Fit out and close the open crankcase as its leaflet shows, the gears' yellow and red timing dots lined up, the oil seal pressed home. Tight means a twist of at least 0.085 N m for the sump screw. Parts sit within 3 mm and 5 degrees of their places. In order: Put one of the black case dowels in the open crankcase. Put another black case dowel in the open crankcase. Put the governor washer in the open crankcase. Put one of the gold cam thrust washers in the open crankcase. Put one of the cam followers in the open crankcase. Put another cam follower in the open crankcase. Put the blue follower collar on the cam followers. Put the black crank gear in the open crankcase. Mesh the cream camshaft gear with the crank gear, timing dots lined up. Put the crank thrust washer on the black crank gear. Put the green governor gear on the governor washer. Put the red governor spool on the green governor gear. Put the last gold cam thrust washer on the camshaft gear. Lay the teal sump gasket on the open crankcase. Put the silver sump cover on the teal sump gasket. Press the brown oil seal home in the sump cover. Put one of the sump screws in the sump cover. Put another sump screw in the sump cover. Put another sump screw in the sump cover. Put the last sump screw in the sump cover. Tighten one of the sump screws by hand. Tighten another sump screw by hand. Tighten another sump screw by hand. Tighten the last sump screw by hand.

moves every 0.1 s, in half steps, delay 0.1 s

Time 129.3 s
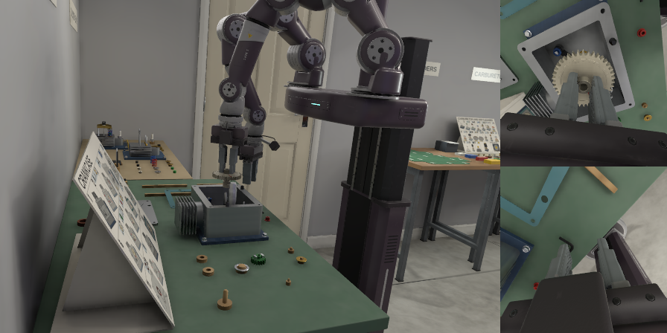C513 R503589574500600500539500592038e483466566 L487570521501600500597499476019e515447514

L503500500
hold
hold
hold
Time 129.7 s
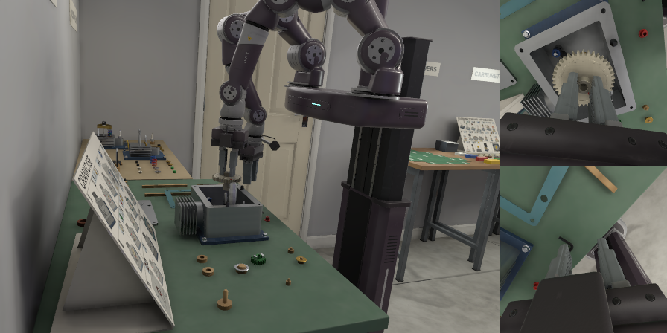C513 R504589574500600500539500592038e483466566 L487571521500600500597500476019e514449514

hold
hold
L504498498
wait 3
L501506498
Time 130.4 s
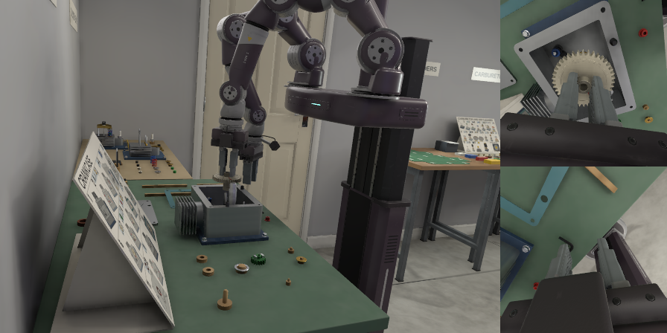C513 R504589574500600500539500592038e483466566 L488571521500600500597500476019e514449514

L501512498
L503514500
L502516501
L502528501
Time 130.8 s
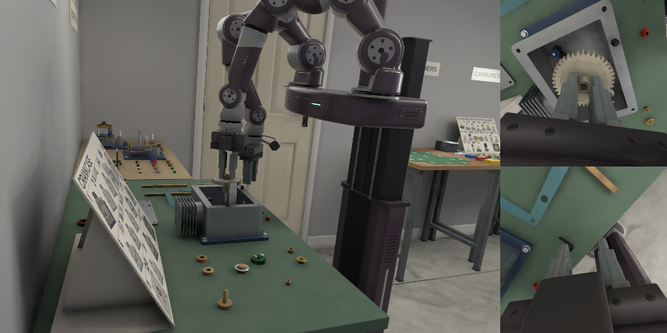C513 R504589574500600500539500592038e483466566 L487574521500600500597500476019e513452514

L501538498
L501544498
L503542500
L503530500
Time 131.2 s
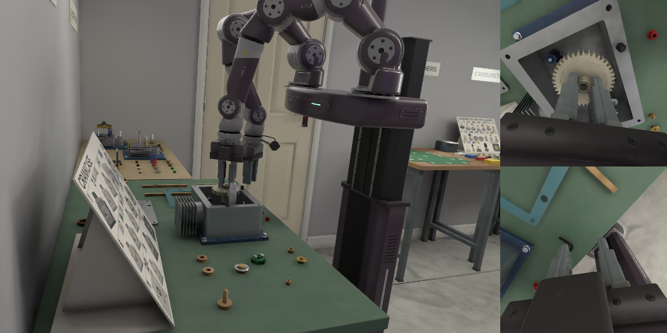C513 R504589574500600500539500592038e483466566 L487582521501600500597500476019e511458514

L501520498
L501514498
L501514498
hold
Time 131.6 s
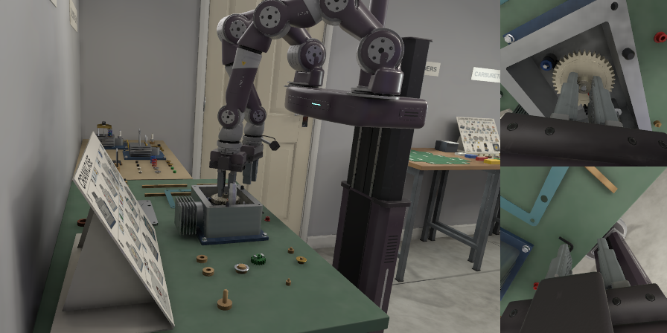C513 R504589574500600500539500592038e483466566 L488587521500600500597500476018e510464515

hold
L501502498499500502512
hold
L503502500500500500500
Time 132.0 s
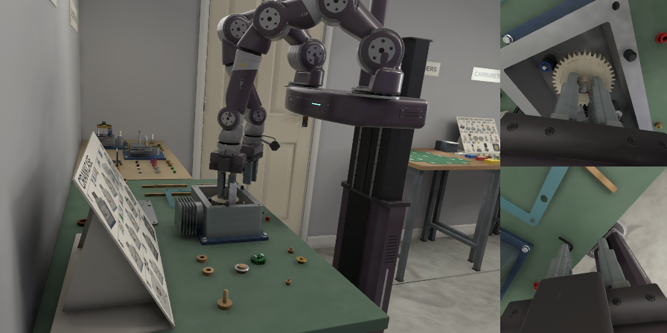C513 R504589574500600500539500592038e483466566 L487588521500600500597500476024e509464515

hold
L503494500
L503478500
L503456500500500500528
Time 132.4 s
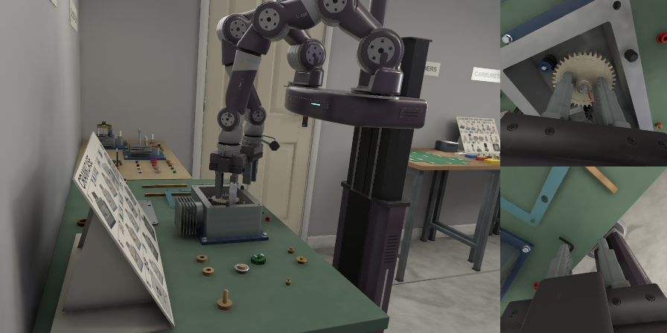C513 R504589574500600500539500592038e483466566 L487588521500600500597500476030e509464515

L504432491
L507418480500502500500
L509430467500506500500
L513450450498510499500
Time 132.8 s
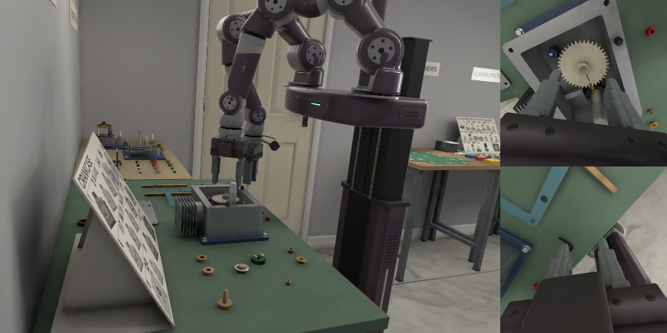C513 R504589574500600500539500592038e483466566 L488573518499600500597501475058e514449511

L516474428498514499500e513476450
L518494408498518499500e508492437
L521508397500518500500e501504430
L521516395500518500500e499510426
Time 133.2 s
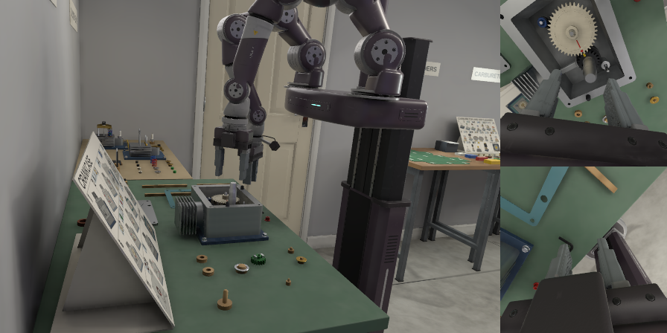C513 R504589574500600500539500592038e483466567 L491569502500600500593500464058e516446498

L521528395498520499500
L522538396498520499500
L521548400498518499500
L521554405497518500500
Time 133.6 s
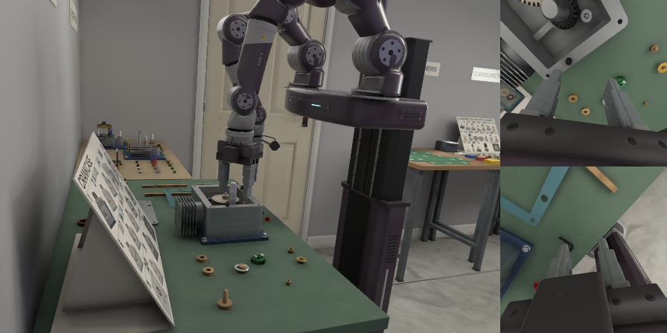C513 R504589574500600500539500592038e483466567 L495575482500600501588500453058e516450486

L521560405497518500500
L518562408497518500500
L518558412497516500500
L518556419497514500500
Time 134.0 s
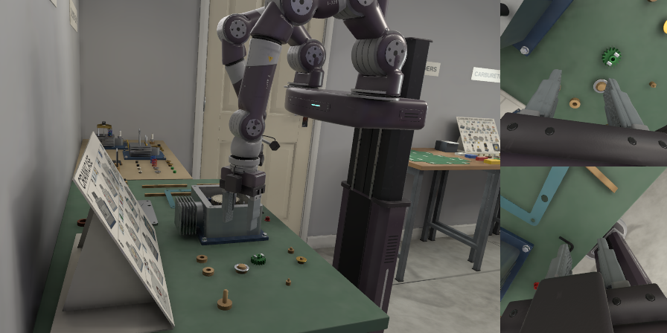C513 R504589574500600500539500592038e483466567 L499589460500600501580500440058e517465466

L511546442499510502500
L509536467499506502500
L505520486497504500500
hold
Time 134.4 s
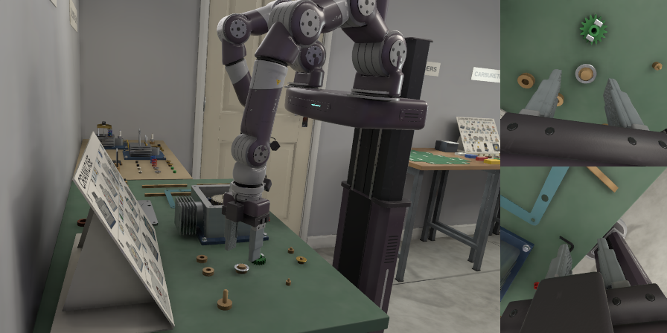C513 R504589573500600500539500592038e483466567 L501597449500600501576501435058e519473460

L502498501
hold
L502502501500500500488
L502516501
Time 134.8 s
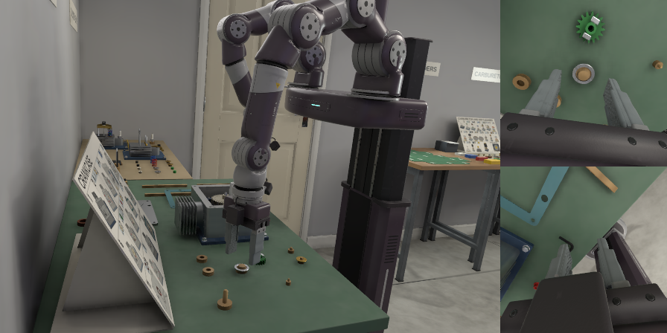C513 R504589574500600500539500592038e483466566 L501598449500600500576500435058e519474460

L502528501
L503524502
L502514501
L502510501
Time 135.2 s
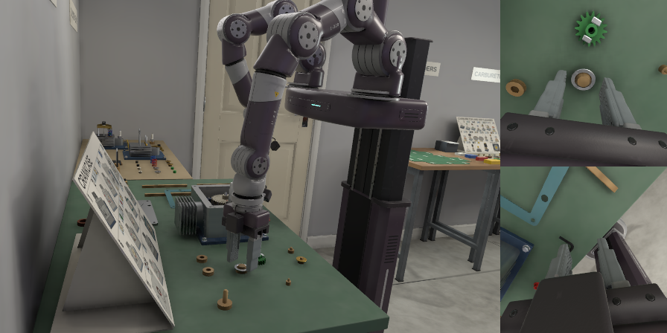C513 R504589574500600500539500592038e483466566 L501603449500600500576500435046e518479460

L502510501
hold
hold
hold
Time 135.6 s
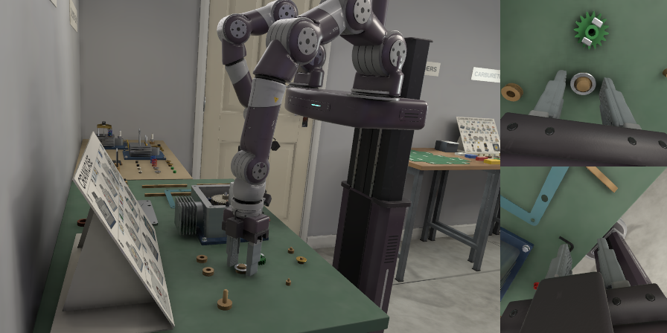C513 R504589574500600500539500592038e483466567 L501605449500600500576500435046e518480460

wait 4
L502498504
hold
L502498501
hold
L502498501500500500480
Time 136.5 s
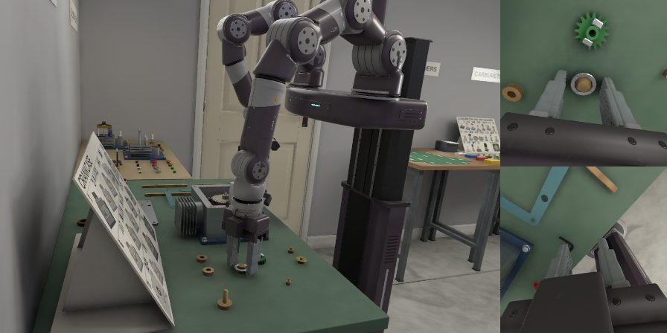C513 R504589574500600500539500592038e483466566 L501605449500600500576500435046e518480460

hold
hold
hold
L502494501
L502480501500500500493
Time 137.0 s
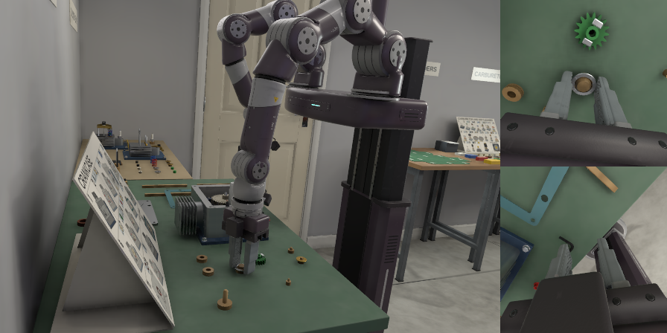C513 R504589574500600500539500592038e483466566 L501605449500600500576500435032e518480460

L500464503500500500504
L501452513500502500500
L499448529500506500500
L494446550500512500500
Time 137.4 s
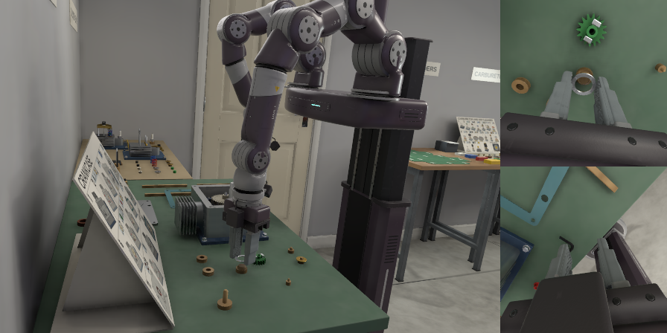C513 R504589574500600500539500592038e483466566 L501599450500600500575500434032e518474461

L490448569501518498500
L490448581501520498500
L491446586501522498500
L489446588502522501500
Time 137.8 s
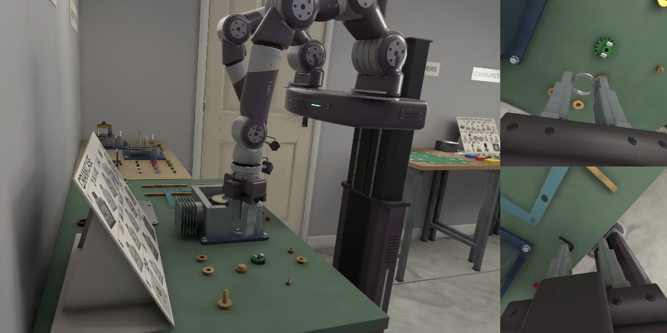C513 R504589574500600500539500592038e483466566 L499586466500600499565499424032e516459475

L488444590502522501500
L489446588501522498500
L489450588501522498500
L489458588503522500500
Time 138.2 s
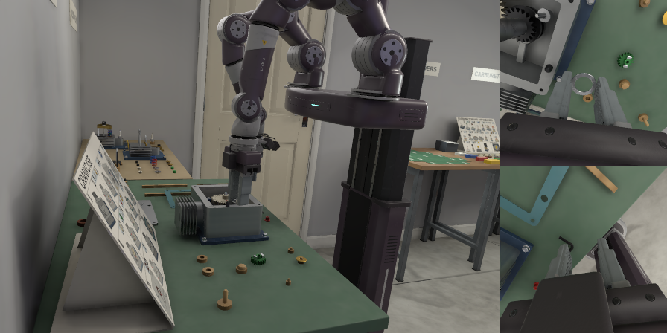C513 R504589574500600500539500592038e483466566 L496575482500600499554499416032e516450486

L488468587503522500500
L491482579501520498500
L492494567501516498500
L494508547502512501500
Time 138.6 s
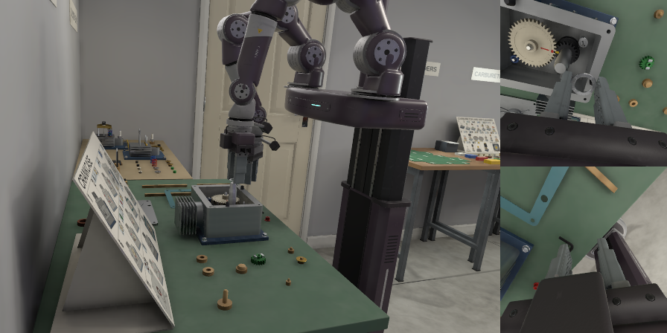C513 R504589574500600500539500592038e483466566 L493568502500600499538499408032e516445502

L496516527502506501500
L500512510
hold
hold
